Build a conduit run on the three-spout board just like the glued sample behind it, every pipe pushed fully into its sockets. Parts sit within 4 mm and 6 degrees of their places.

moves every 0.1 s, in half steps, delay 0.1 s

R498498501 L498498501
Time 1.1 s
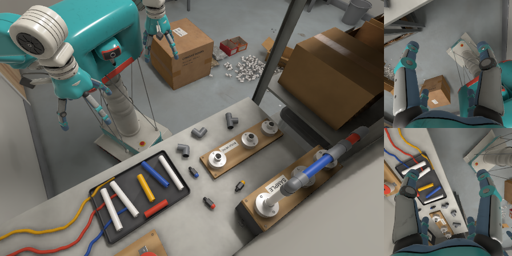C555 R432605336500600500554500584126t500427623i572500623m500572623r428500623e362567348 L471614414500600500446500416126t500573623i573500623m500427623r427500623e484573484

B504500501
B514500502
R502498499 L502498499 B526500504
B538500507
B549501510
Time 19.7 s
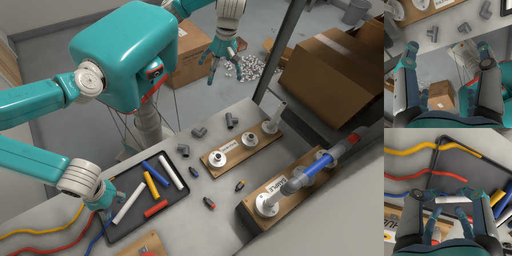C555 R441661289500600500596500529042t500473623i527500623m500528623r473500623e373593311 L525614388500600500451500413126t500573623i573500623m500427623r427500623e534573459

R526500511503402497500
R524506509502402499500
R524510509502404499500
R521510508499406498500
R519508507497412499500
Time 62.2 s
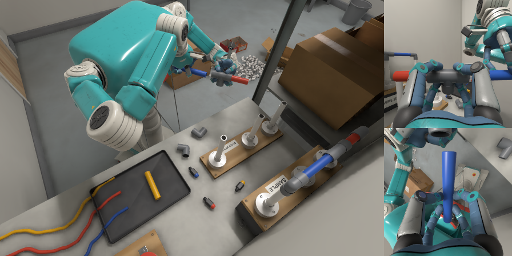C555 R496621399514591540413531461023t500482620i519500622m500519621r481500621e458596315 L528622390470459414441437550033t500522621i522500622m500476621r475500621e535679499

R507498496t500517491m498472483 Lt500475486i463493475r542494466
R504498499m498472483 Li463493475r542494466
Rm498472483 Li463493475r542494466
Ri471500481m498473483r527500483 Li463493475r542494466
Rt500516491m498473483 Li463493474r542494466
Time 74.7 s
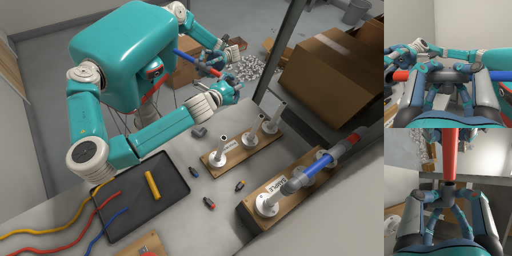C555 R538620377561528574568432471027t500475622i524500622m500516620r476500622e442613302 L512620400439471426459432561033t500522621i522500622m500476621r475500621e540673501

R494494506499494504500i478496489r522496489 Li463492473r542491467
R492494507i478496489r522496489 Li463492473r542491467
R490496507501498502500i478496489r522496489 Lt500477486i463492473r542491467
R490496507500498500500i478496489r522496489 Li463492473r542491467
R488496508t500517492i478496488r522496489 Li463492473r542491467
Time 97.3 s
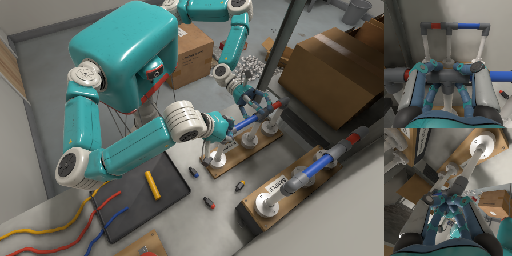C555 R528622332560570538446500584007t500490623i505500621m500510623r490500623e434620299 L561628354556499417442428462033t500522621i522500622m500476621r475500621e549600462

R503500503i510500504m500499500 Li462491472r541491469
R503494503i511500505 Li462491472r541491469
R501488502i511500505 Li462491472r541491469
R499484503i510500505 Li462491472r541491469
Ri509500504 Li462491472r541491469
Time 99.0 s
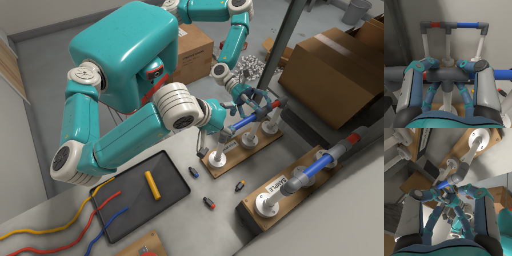C555 R524610332558572540446497584041t500473623i533500623m500527623r473500623e435613299 L559629355555499417442428462047t500530622i530500623m500469622r469500622e549599463

R469456508504502507500i497500500 L462492552t500504501i504500500m500497501e505478528
R479468507504500505500 L452492566503502497500t500499500e505472534
R489484504 L446492569505504494500i498500500m500501500e506476538
R495494504 L448492567504504492500e501478531
L457492551504502492500e500484521
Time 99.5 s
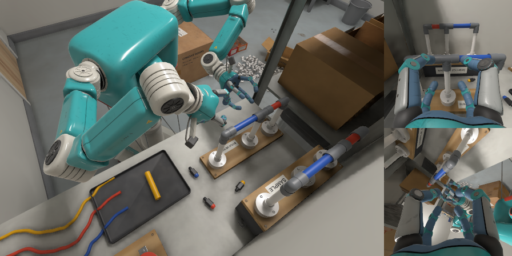C555 R518600334554573542447492584041t500473623i528500623m500527623r473500623e434607300 L548628371554500416439431461065t500539623i539500623m500461623r461500623e551594471

L470492531503502495500e500490513
L484496516501502497500
L495498506
hold
hold
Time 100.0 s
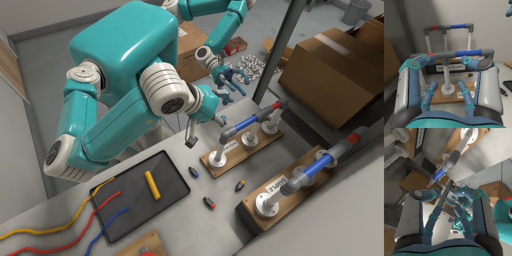C555 R518600334554573542447491584041t500473623i528500623m500527623r473500623e434607300 L543628377552500415436434461065t500539623i539500623m500461623r461500623e551592474

hold
hold
hold
hold
hold
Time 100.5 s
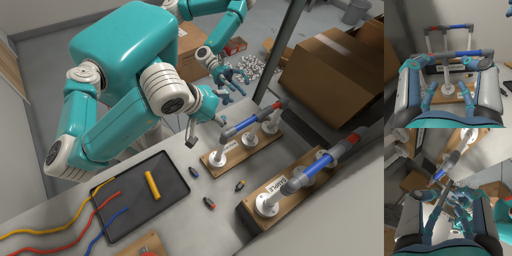C555 R518600334554573542447492584041t500473623i528500623m500527623r473500623e434607300 L543628377552500415436434461065t500539623i539500623m500461623r461500623e551592474

hold
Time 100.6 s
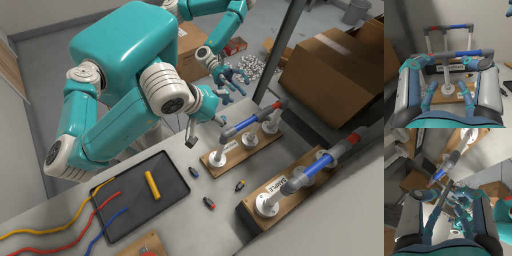C555 R518600334554573542447492584041t500473623i528500623m500527623r473500623e434607300 L543628377552500415436434461065t500539623i539500623m500461623r461500623e551592474

hold
hold
R498496501
done
